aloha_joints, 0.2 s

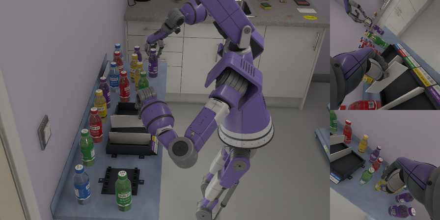R joints 137 73 -123 124 81 -55 35, 419 -240 243, 0 0 -100, 94 34 0, 17, tips 15 31 125, 24 63 126, 6 63 126, -10 40 66. L joints 40 52 -37 124 70 -65 -32, 390 115 117, 28 -2 -96, -20 98 -8, 0, tips 15 -40 124, 24 -54 125, 7 -55 125, -10 -43 56. Torso joints 534. Base. Camera 0 1376 1082, 18 -80 -58, -97 -23 3
[0.703, 0.904, -0.642, 2.170, 1.221, -1.132, -0.553, 0.00, 0.015, -0.040, 0.124, 0.024, -0.054, 0.125, 0.007, -0.055, 0.125, -0.010, -0.043, 0.056, 2.395, 1.272, -2.152, 2.163, 1.414, -0.964, 0.605, 0.18, 0.015, 0.031, 0.125, 0.024, 0.063, 0.126, 0.006, 0.063, 0.126, -0.010, 0.040, 0.066, 0.534, 0.000, 0.000, 0.000]

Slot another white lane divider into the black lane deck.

[0.631, 0.932, -0.604, 2.153, 1.285, -1.024, -0.640, 0.00, 0.017, -0.052, 0.120, 0.022, -0.048, 0.122, 0.006, -0.050, 0.122, -0.010, -0.043, 0.056, 2.395, 1.272, -2.152, 2.163, 1.414, -0.964, 0.604, 0.18, 0.015, 0.031, 0.125, 0.024, 0.063, 0.126, 0.006, 0.063, 0.126, -0.010, 0.041, 0.065, 0.534, 0.000, 0.000, 0.000]
